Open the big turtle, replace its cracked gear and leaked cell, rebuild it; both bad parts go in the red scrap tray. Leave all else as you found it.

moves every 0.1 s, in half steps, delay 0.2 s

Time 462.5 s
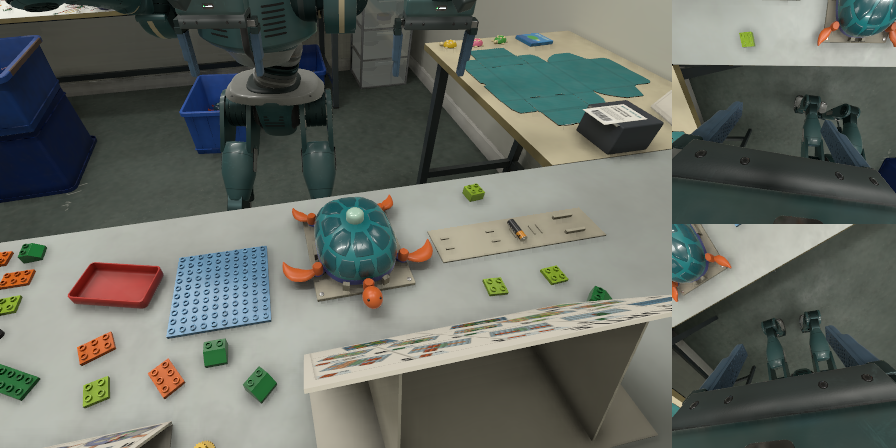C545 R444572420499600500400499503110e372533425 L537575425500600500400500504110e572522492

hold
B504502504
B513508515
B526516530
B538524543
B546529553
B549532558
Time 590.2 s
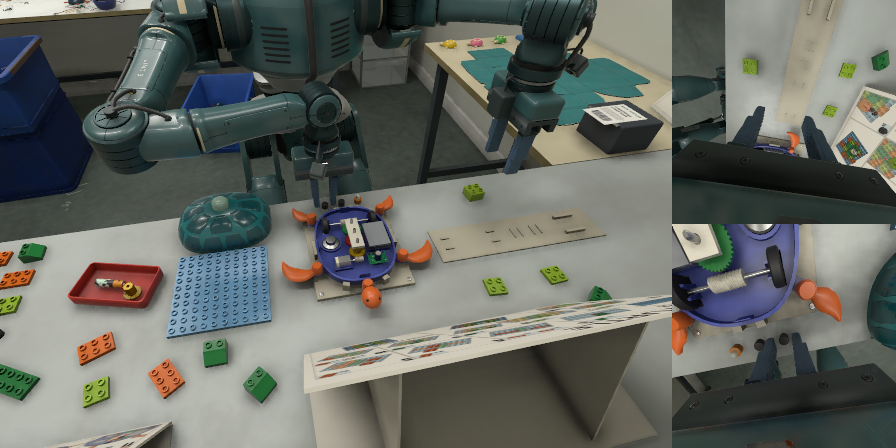C545 R487631394500600499402500481023e417574369 L562592378500600500517500401053e600553441

hold
R500500500500500500477
hold
hold
hold
hold
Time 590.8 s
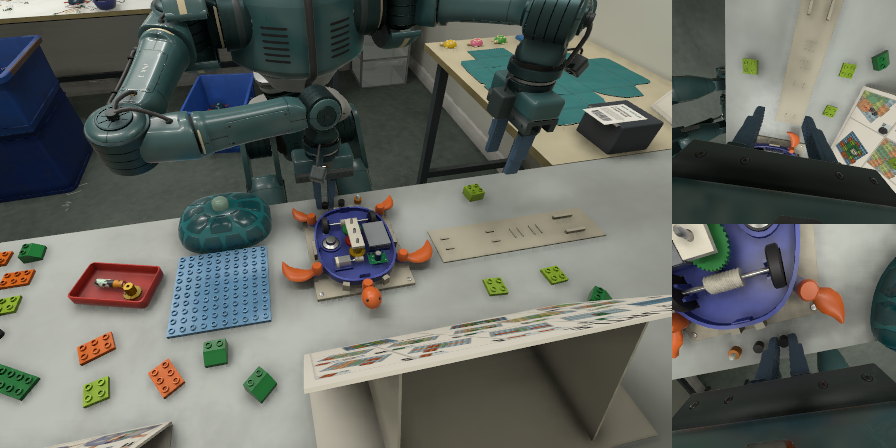C545 R487631394500600499402500481013e417574369 L562592378500600500517500401053e600553441

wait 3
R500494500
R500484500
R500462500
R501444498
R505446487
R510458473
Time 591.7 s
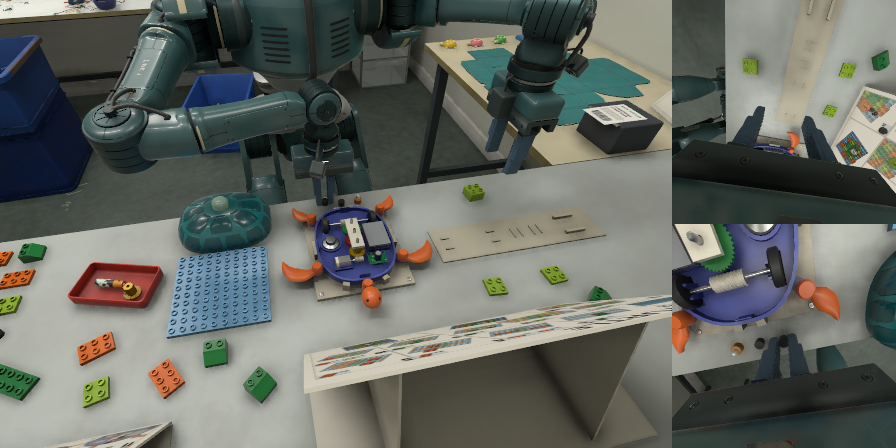C545 R487626394500600499402500481013e417570369 L562592378500600500517500401053e600553441

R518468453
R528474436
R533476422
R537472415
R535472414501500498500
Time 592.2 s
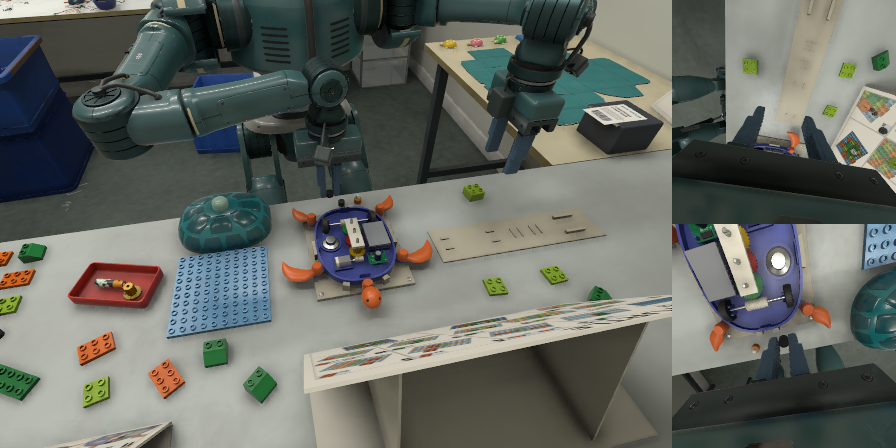C545 R492616383500600500402499481014e420565368 L562592378500600500517500401053e600553441

R535474414
R531482426
R525490441
R515508463
R509522480
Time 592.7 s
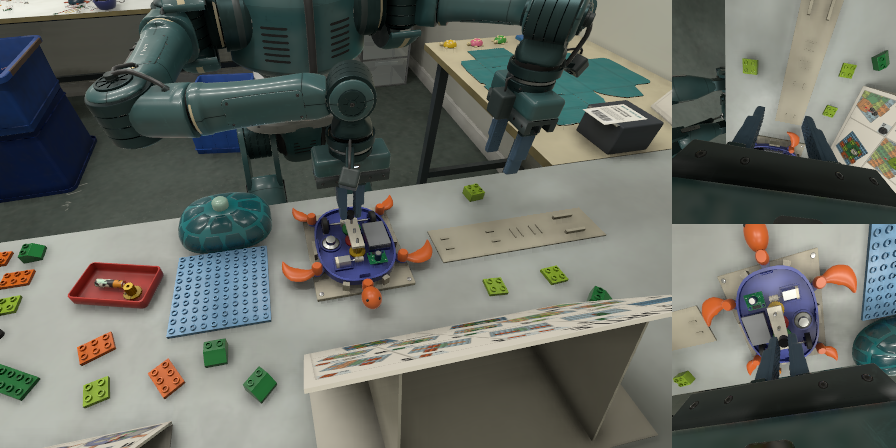C545 R501610361500600500402500481013e427561368 L562592378500600500517500401053e600553441

R504524493
R501516498
R500514500
R500512500
R500508500
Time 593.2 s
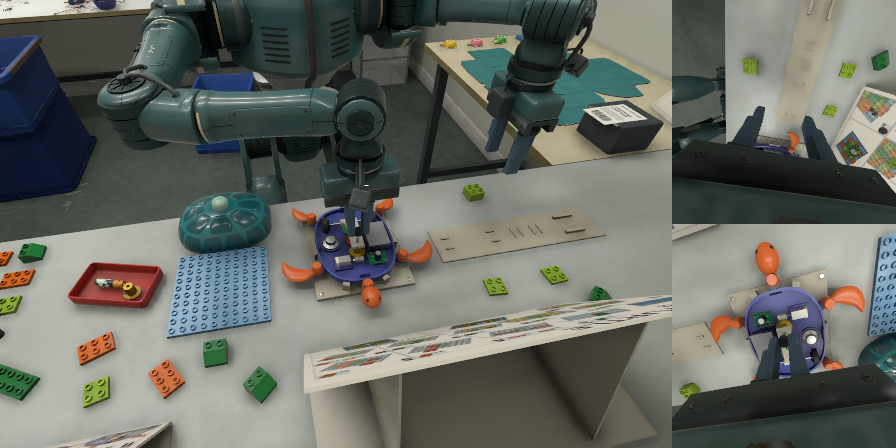C545 R502614357500600500402500481013e428563368 L562592378500600500517500401053e600553441

hold
hold
hold
R499502502
R499506502
R499510502502500501500
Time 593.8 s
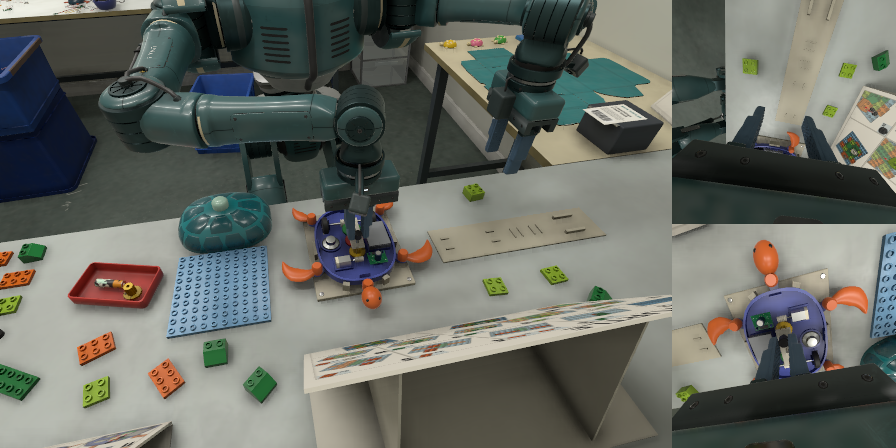C545 R502615357500600500402500481013e428563368 L562592378500600500517500401053e600553441

R500510500
R502512501
R500514500
R500514500
R500516500
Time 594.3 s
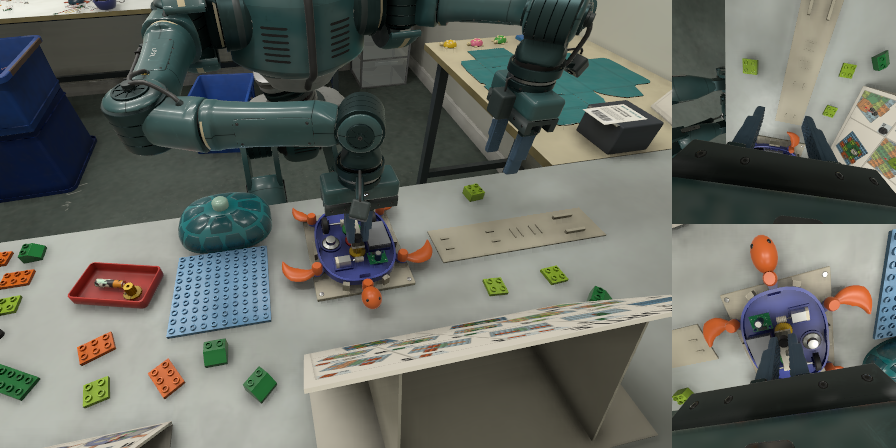C545 R502618358500600500402500481013e428565368 L562592378500600500517500401053e600553441

R500518500
R500516500
R500510500
R500506500
R500504500
R500504500500500500500
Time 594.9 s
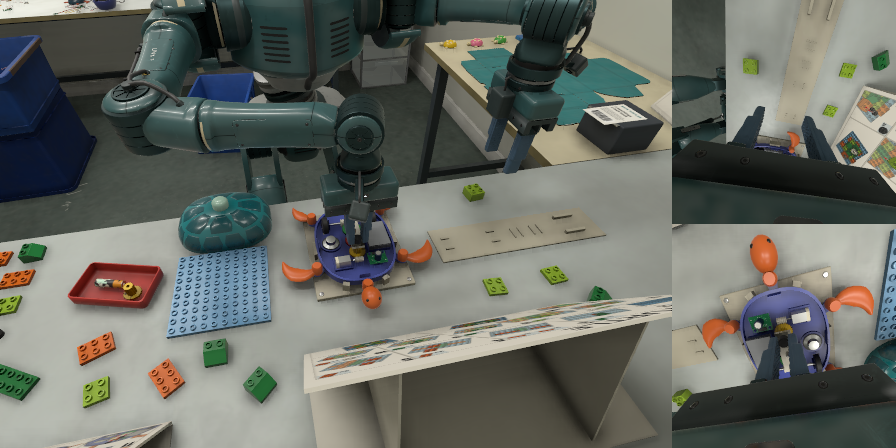C545 R502618358500600500402500481013e428565368 L562592378500600500517500401053e600553441

hold
hold
R500500500
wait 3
R500500500500500500514
R500500500500500500510
hold
hold
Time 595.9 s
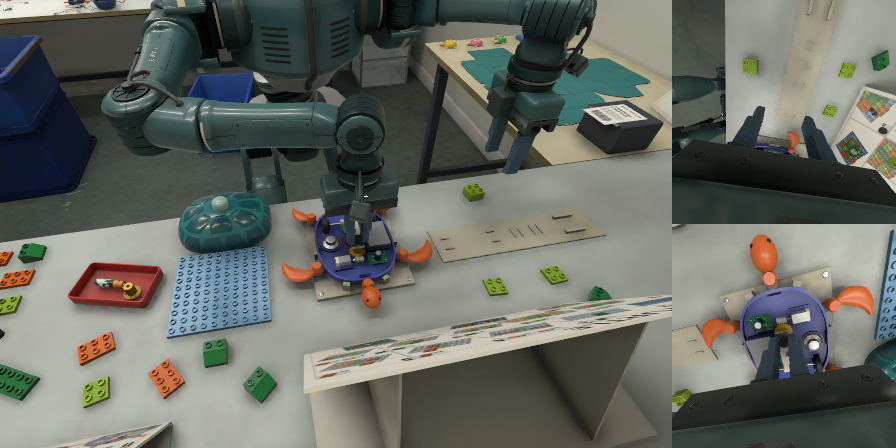C545 R502618358500600500402500481018e428565368 L562592378500600500517500401053e600553441

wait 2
R500490500
R499478502
R499468511
R497468523
R491484547
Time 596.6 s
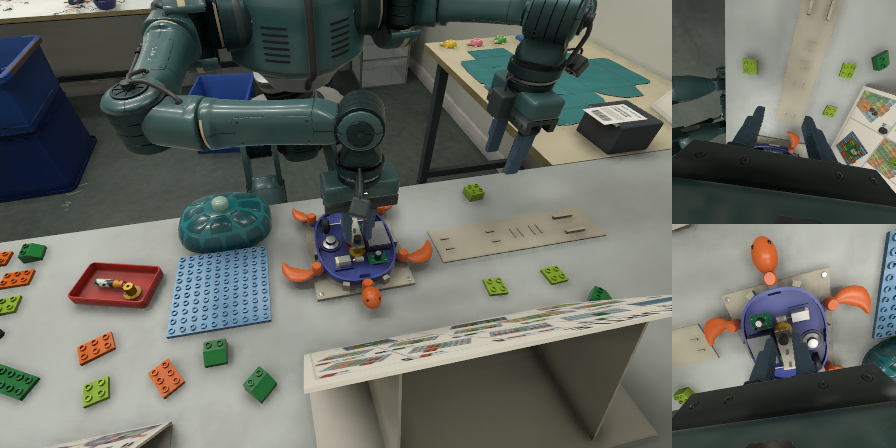C545 R502615358500600500402500481023e428563368 L562592378500600500517500401053e600553441

R487502570
R484514589
R484518598
R484524598
R484528593
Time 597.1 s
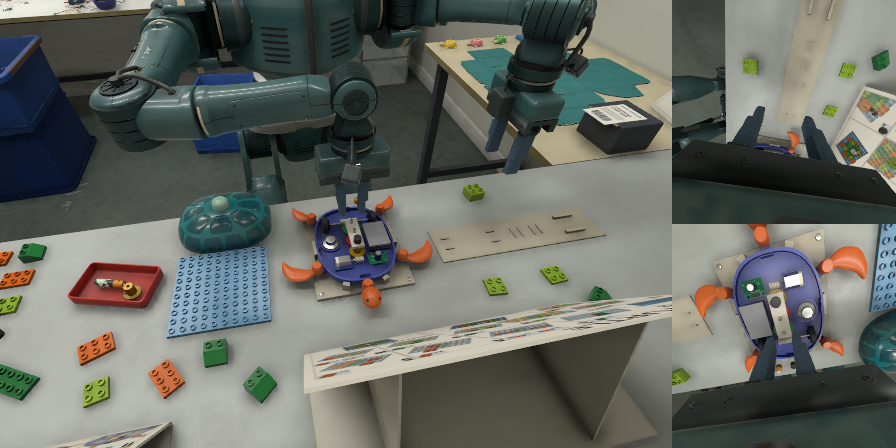C545 R499614375500600500402500481023e425564368 L562592378500600500517500401053e600553441

R486526577
R490524556
R495532534
R498540517
R499532506
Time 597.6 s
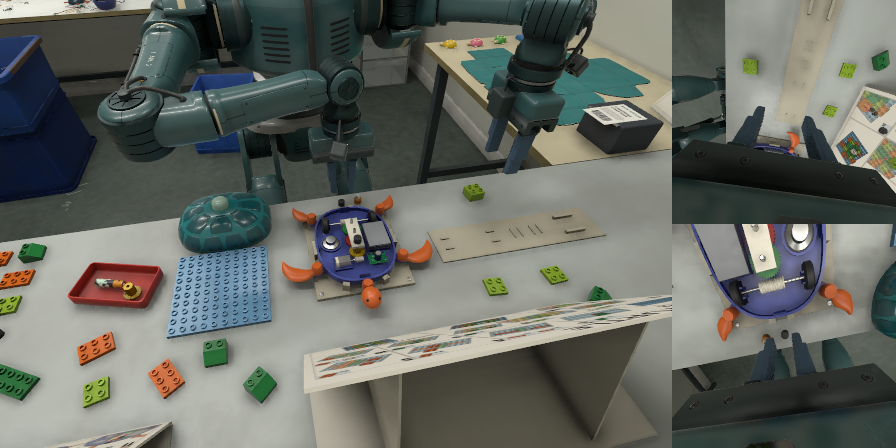C545 R496621395500600500402500481023e426569368 L562592378500600500517500401053e600553441

R500520500
hold
hold
R500500500
hold
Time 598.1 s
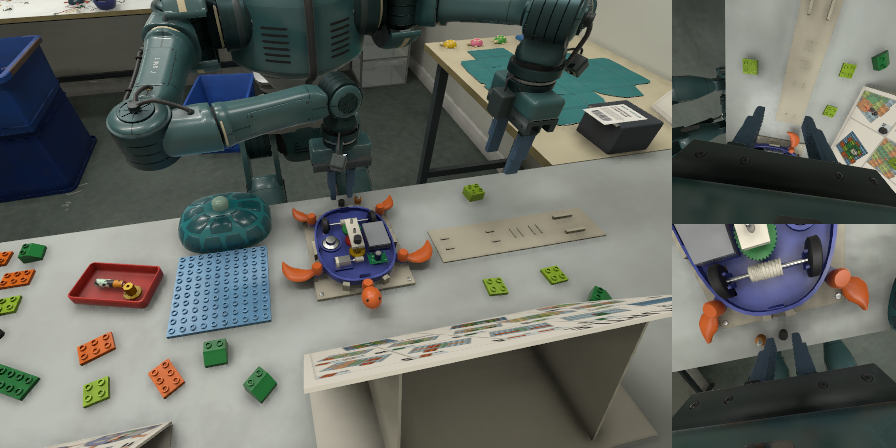C545 R496627396500600500402500481023e426571369 L562592378500600500517500401053e600553441

R500502500
R501510498
R502518496
R501522498498498499500
R500520500
R500512500500500500500
hold
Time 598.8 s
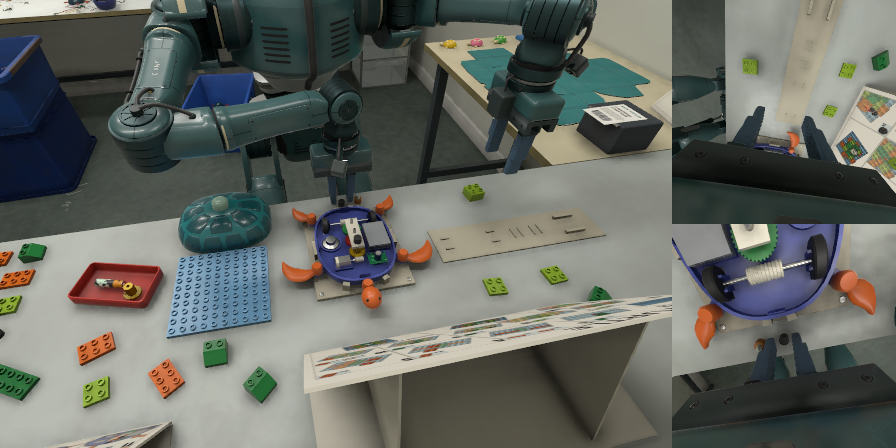C545 R496630396500600500402500480023e426573369 L562592378500600500517500401053e600553441

hold
R500500500500500500477
hold
hold
hold
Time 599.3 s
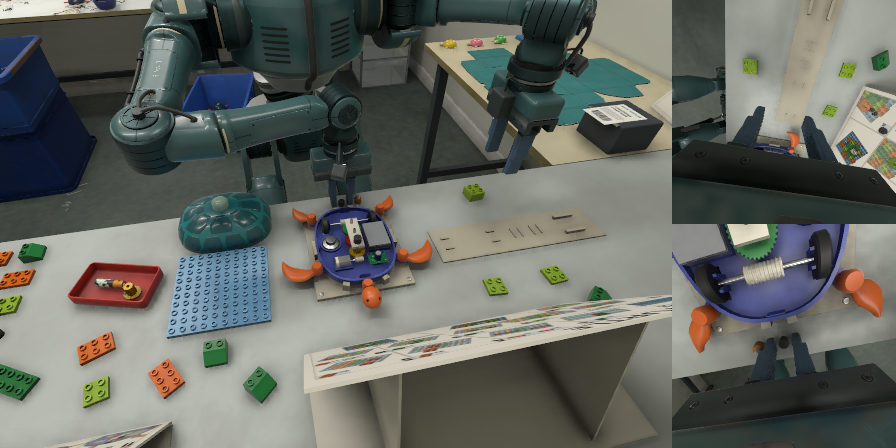C545 R496631396500600500402500481014e426574369 L562592378500600500517500401053e600553441

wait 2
R500494500
R500484500
R500460500
R500440496
R504438475
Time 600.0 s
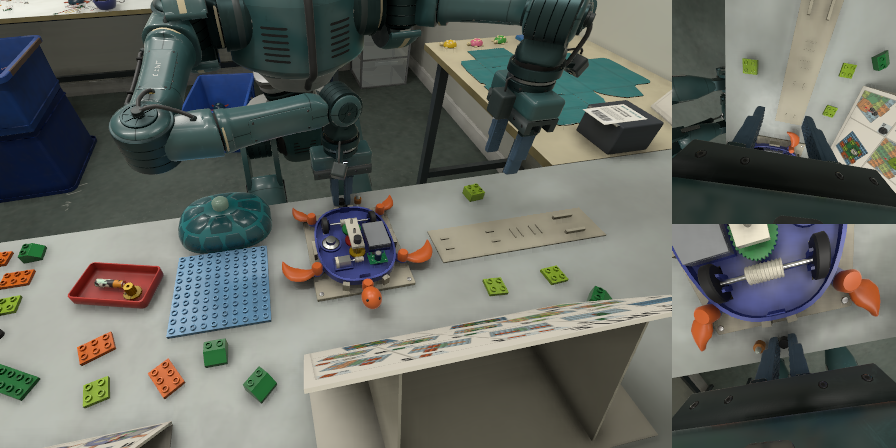C545 R496629396500600500402500481013e426572369 L562592378500600500517500401053e600553441

R506448451
R510454426
R514456410
R515462413
R511474424
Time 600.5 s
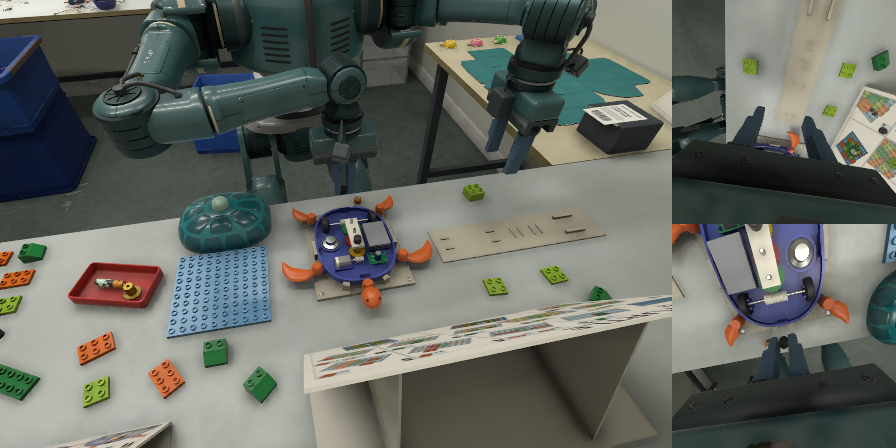C545 R498614384500600500402500481013e425563368 L562592378500600500517500401053e600553441

R507498449
R505518473
R503522490
R502516496
R500514500
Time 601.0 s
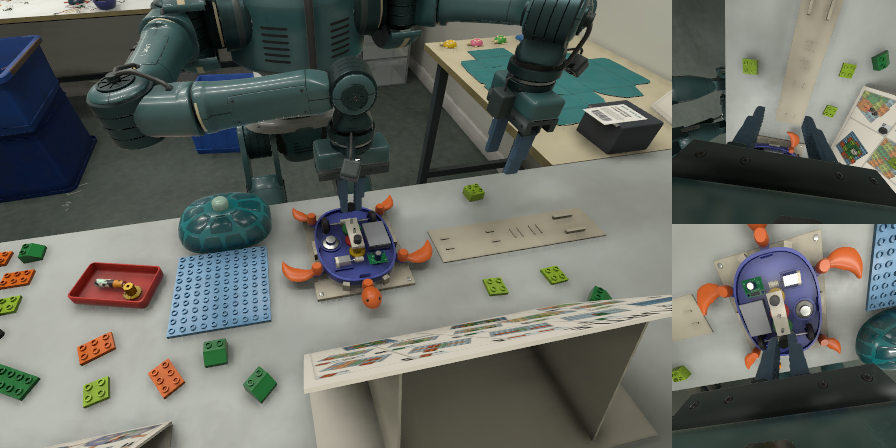C545 R500612369500600500402500481013e426562368 L562592378500600500517500401053e600553441

R500514500
hold
hold
R499500502
hold
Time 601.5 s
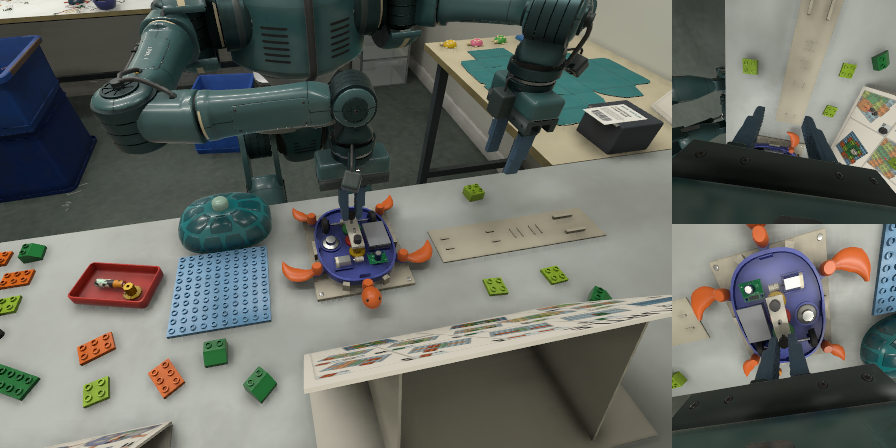C545 R500615369500600500402500481013e425564368 L562592378500600500517500401053e600553441

hold
R500502500
R503506499
R503510499
R502510501
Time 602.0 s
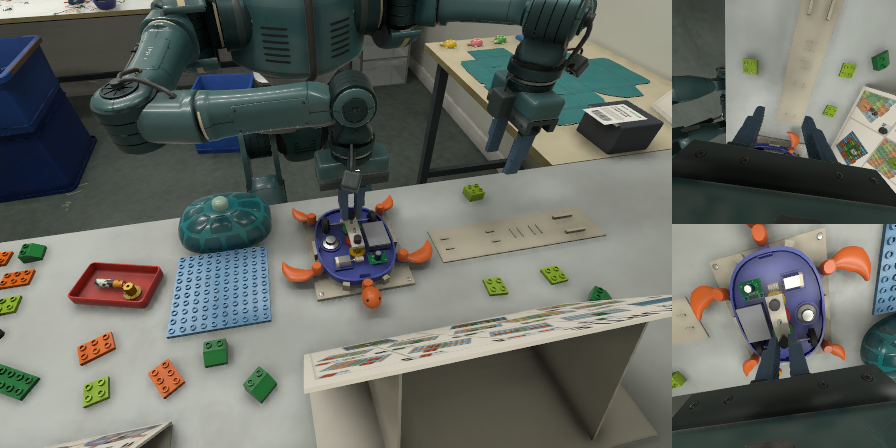C545 R500616369500600500402500481013e425564368 L562592378500600500517500401053e600553441

R500512500
R500514500
R500516500
R500516500
R500516500
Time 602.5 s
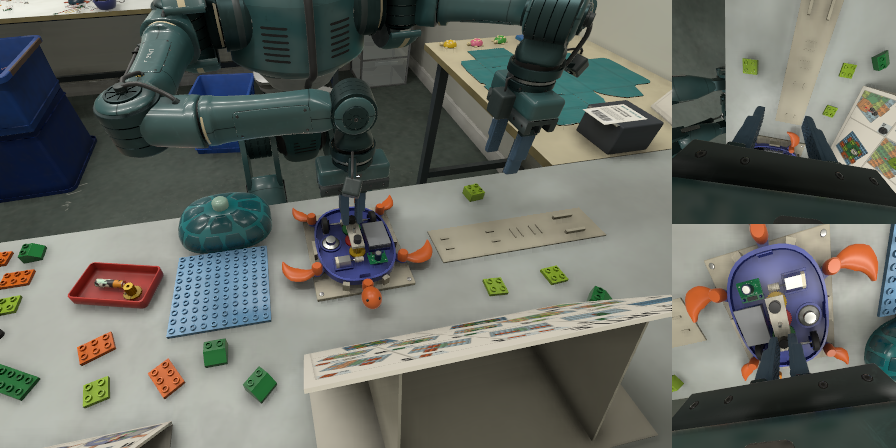C545 R500618369500600500402500481013e426565368 L562592378500600500517500401053e600553441

hold
R500510500
R500504500
hold
hold
R500500500
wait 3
R500500500500500500514
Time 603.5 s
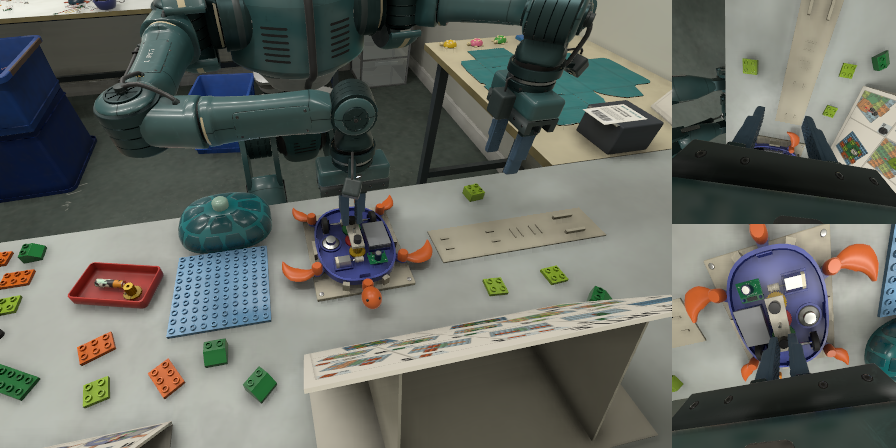C545 R500618369500600500402500481013e426565368 L562592378500600500517500401053e600553441

R500500500500500500510
hold
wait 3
R500488500
R499476502
R501470510
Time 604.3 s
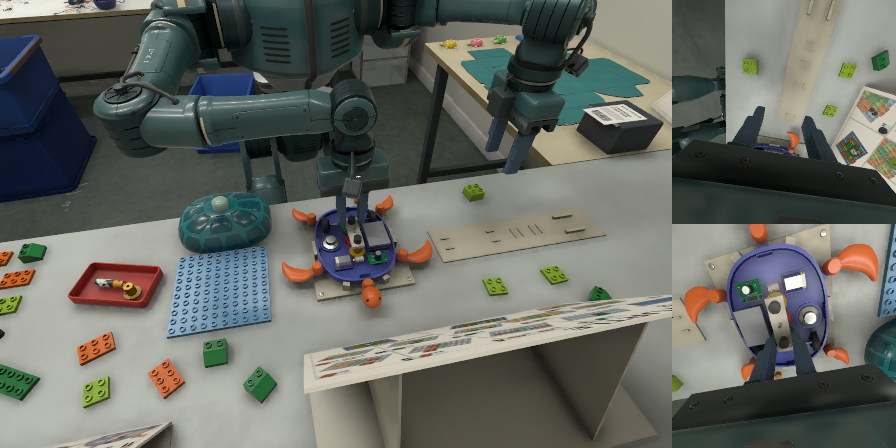C545 R500618369500600500402500481023e426565368 L562592378500600500517500401053e600553441

R503472520
R506486540
R508504561
R512518579
R513524586
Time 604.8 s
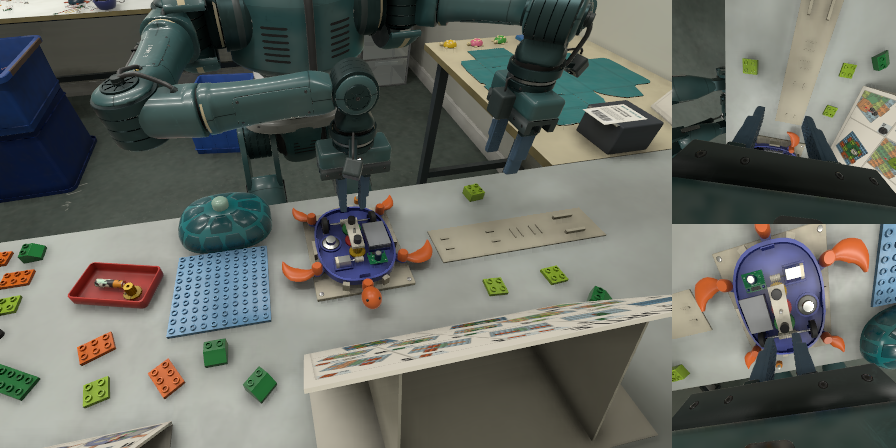C545 R501613375500600500402500481023e427563368 L562592378500600500517500401053e600553441

R512526584
R511526572
R507532549502502501500
R505534525
R500528509
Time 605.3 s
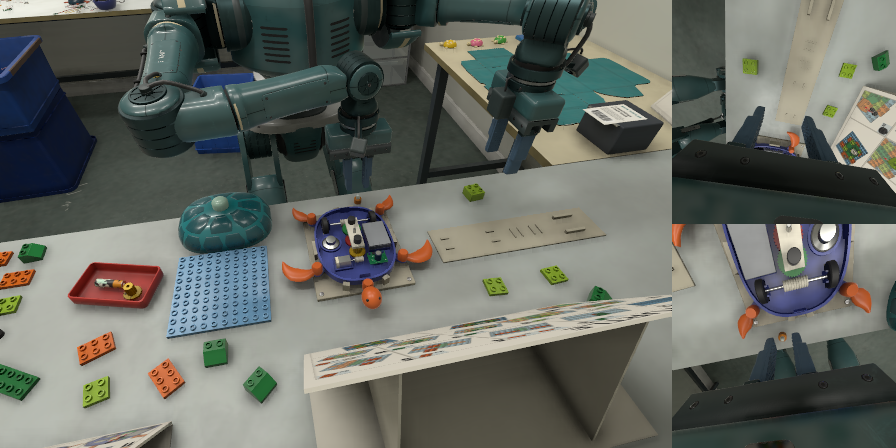C545 R504619396500600500402500481023e435567369 L562592378500600500517500401053e600553441

R501518503
R500508500
hold
hold
R500514500498498499500
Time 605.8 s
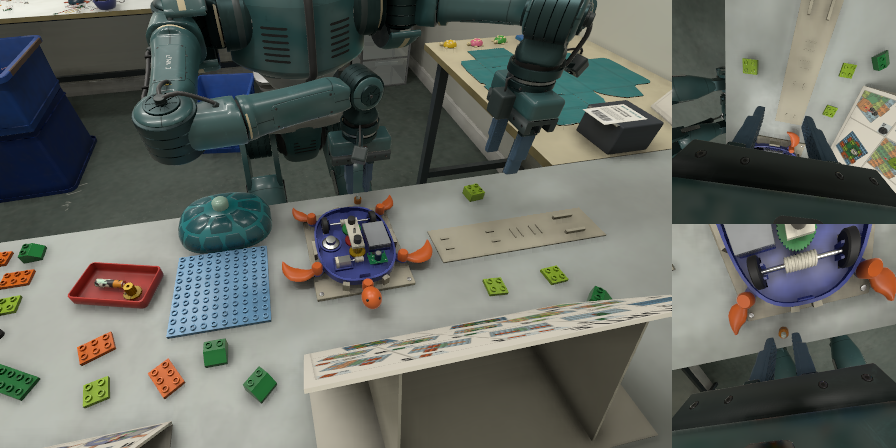C545 R504624398500600500402500482023e435570370 L562592378500600500517500401053e600553441

R503528499
R502534501
R502530501
R500520500
hold
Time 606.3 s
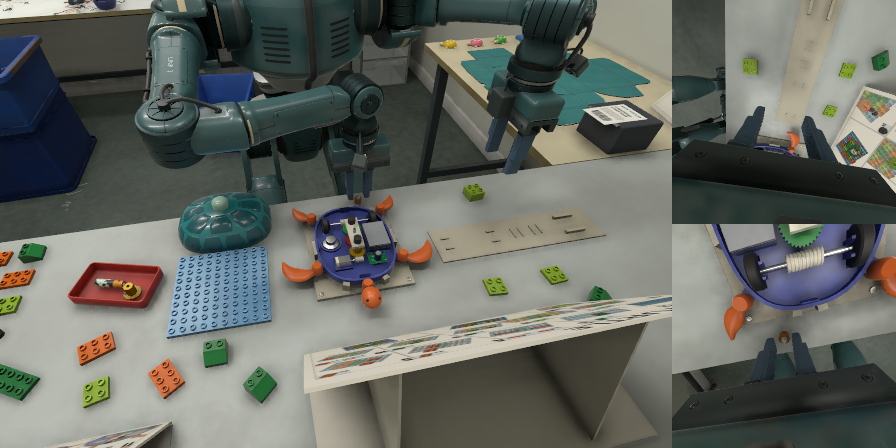C545 R505630398500600499402500481023e435573370 L562592378500600500517500401053e600553441

hold
R500498500500500500477
hold
hold
hold
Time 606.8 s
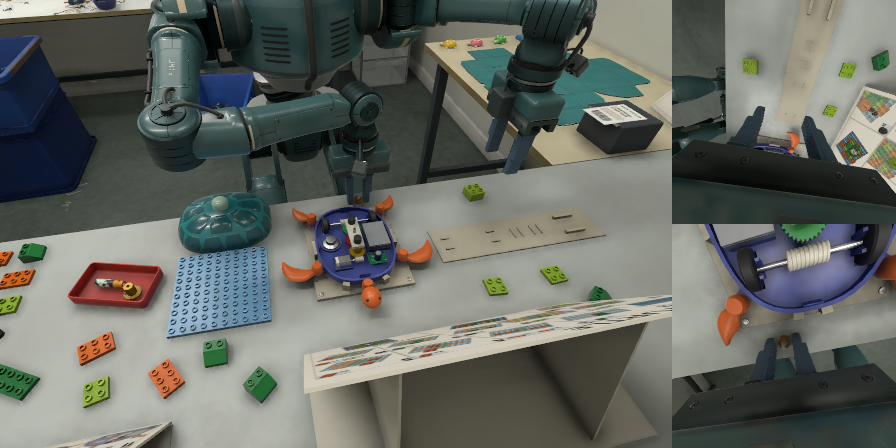C545 R505632398500600499402500481016e435573370 L562592378500600500517500401053e600553441

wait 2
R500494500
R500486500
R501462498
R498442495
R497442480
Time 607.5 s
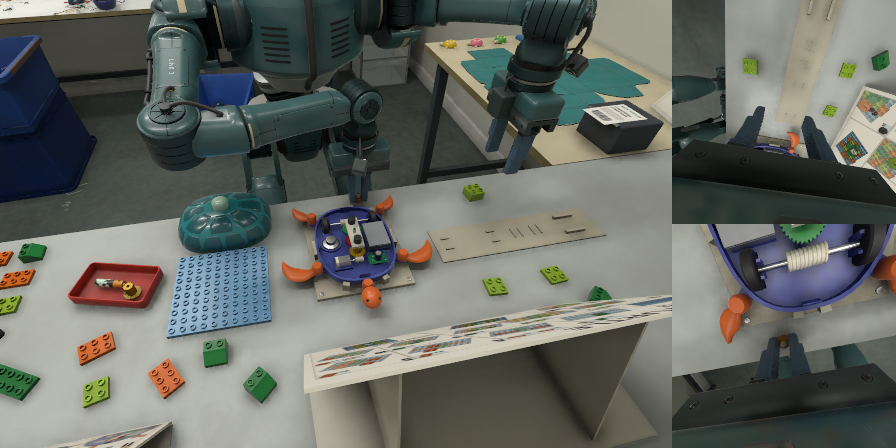C545 R505629398500600499402500481015e436571370 L562592378500600500517500401053e600553441

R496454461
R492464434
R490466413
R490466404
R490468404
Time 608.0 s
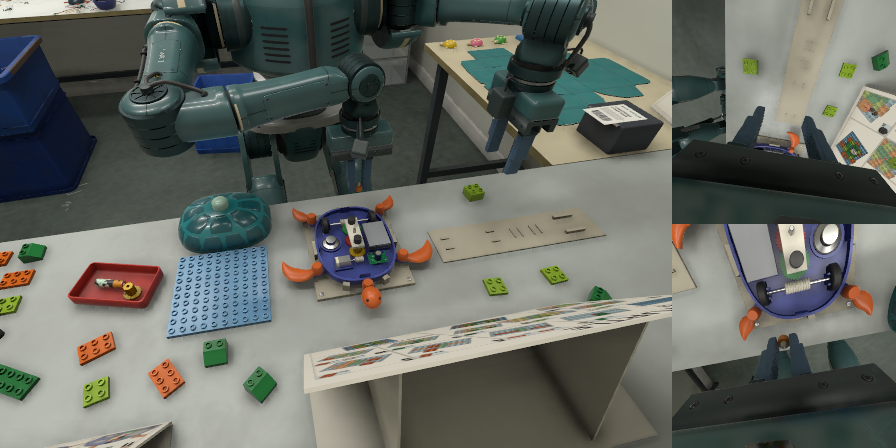C545 R504616387500600500402500481016e431564368 L562592378500600500517500401053e600553441

R492474414
R495484429500502500500
R496504452
R497520476
R499524490
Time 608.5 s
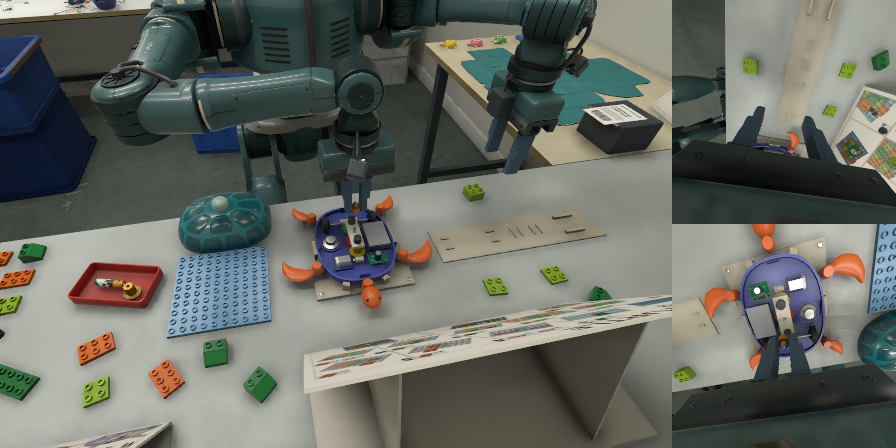C545 R502610365500600500402500482015e427560368 L562592378500600500517500401053e600553441

R501516498
R500514500
R499512502
R500508500
hold
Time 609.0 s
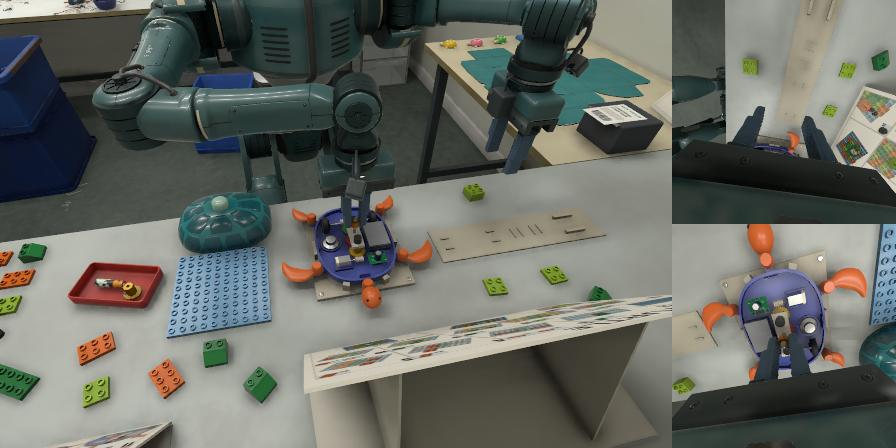C545 R501615363500600500402500482015e427563368 L562592378500600500517500401053e600553441

hold
hold
R501508503
R501514503
R500516500
R500516500
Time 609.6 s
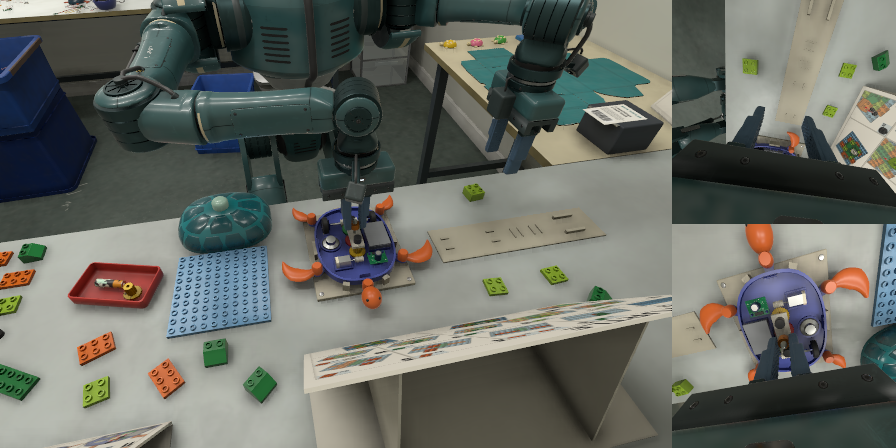C545 R501616363500600500402500482015e427564368 L562592378500600500517500401053e600553441

R500520500
R500522500
hold
hold
R500508500
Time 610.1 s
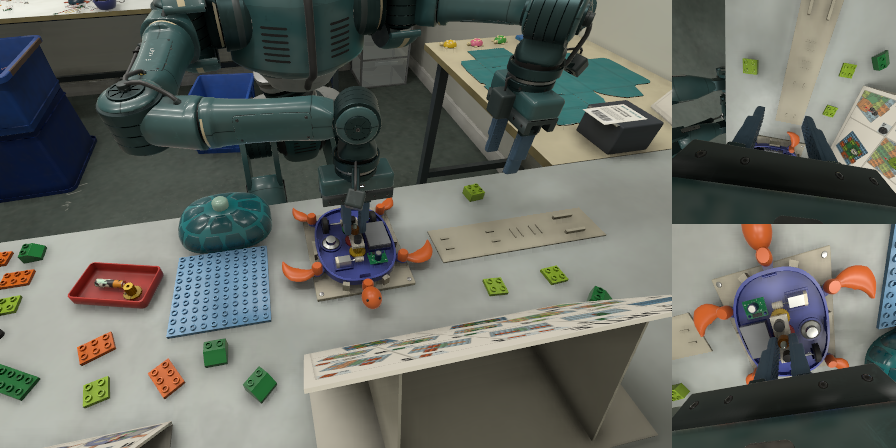C545 R501619363500600499402500482015e427565368 L562592378500600500517500401053e600553441

R500502500
hold
hold
R500502500500500500515
R500502500500500500509
hold
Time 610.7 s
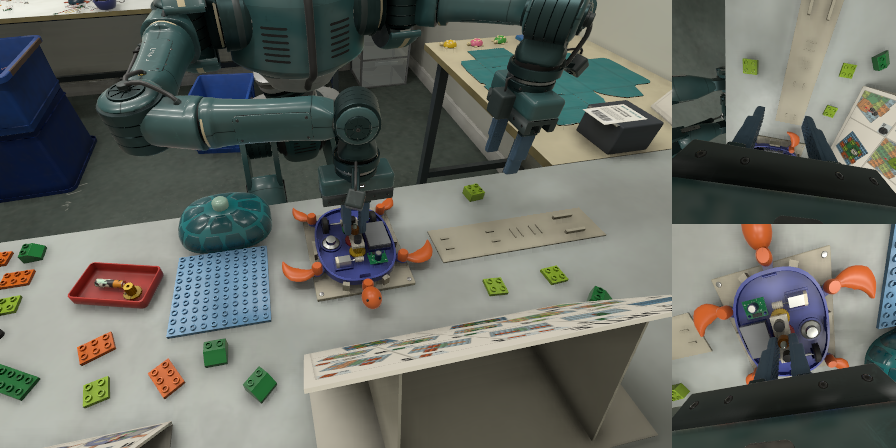C545 R501619363500600500402500482020e427564368 L562592378500600500517500401053e600553441

hold
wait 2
R500478500
R498456499500500500518
R490450501500506500500
R481460506500512500500
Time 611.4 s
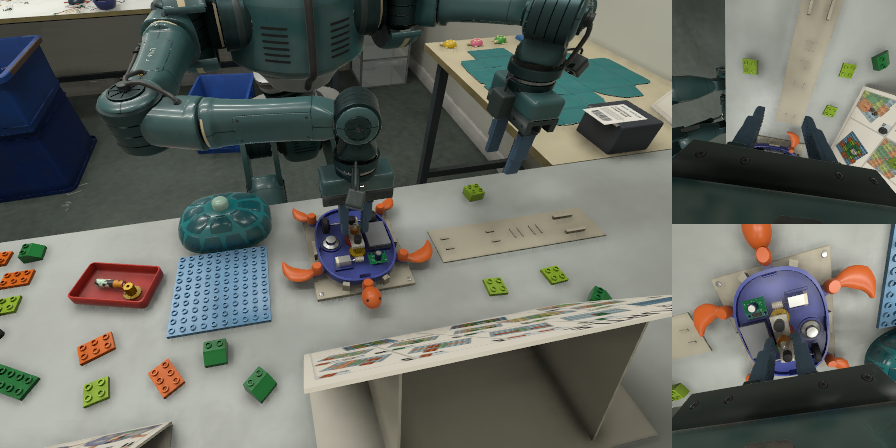C545 R501616363500600500402500482024e427562368 L562592378500600500517500401053e600553441

R467476510500522500500
R457488513500532500500
R449496514500536500500
R449498514502536501500
R449498514502536501500
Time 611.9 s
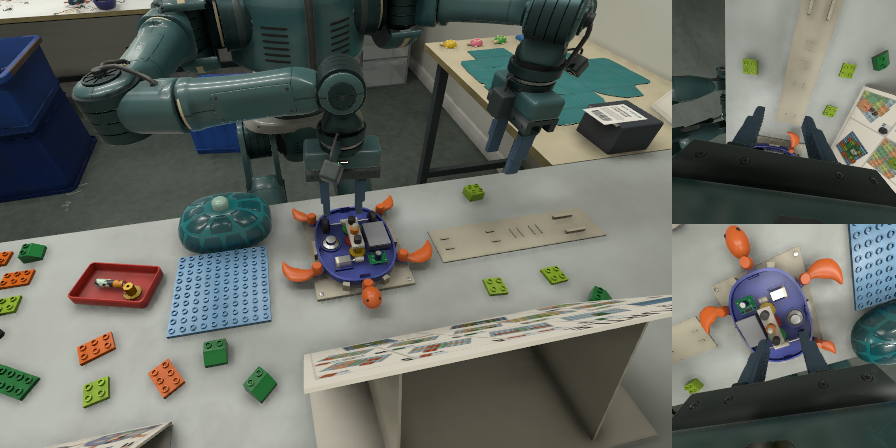C545 R494608366500600499400500501042e418560367 L562592378500600500517500401053e600553441

R449498514500536500500
R449498515500536500500
R449498515502538501500
R449498514502536501500
R449498514500536500500
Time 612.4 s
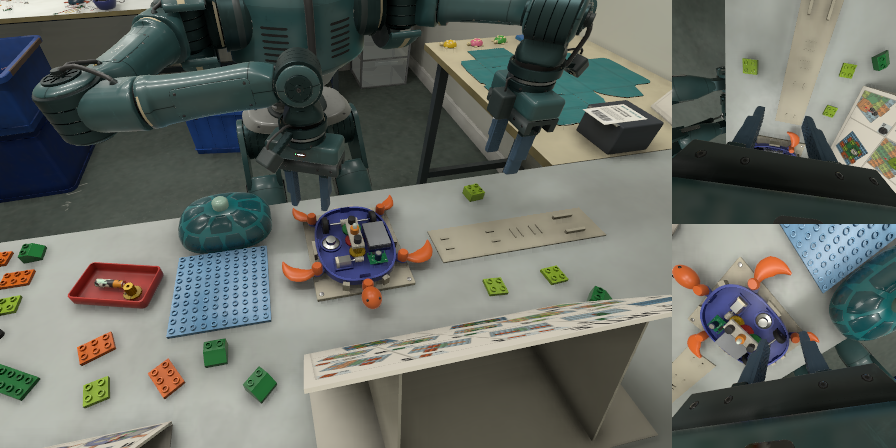C545 R480608370500600499406500534042e404560369 L562592378500600500517500401053e600553441

R449498514500536500500
R449498514500536500500
R449498514500536500500
R449498514502536501500
R449498514502536501500
